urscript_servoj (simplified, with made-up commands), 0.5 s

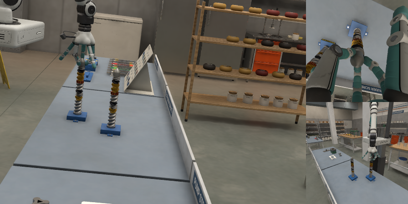R joints -51 25 127 0 29 -13, 317 322 277, 0 -1 -100, 42 91 -1, 23, tips 0 -18 146, 100 -32 140, 12 16 146, -11 17 146, -100 -33 140. Torso joints 893. Base. Camera 823 -1738 677, -7 97 -25, 99 10 13
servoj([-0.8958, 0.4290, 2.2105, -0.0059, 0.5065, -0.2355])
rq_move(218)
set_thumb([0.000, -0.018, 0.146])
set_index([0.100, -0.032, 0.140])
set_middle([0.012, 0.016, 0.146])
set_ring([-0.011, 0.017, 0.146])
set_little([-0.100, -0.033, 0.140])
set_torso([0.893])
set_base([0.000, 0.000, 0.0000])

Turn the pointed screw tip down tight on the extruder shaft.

servoj([-0.8927, 0.4265, 2.2108, -0.0036, 0.5049, 0.8013])
rq_move(242)
set_thumb([0.000, 0.012, 0.123])
set_index([0.100, -0.033, 0.140])
set_middle([-0.005, -0.007, 0.128])
set_ring([0.004, -0.008, 0.128])
set_base([0.000, 0.000, -0.0002])
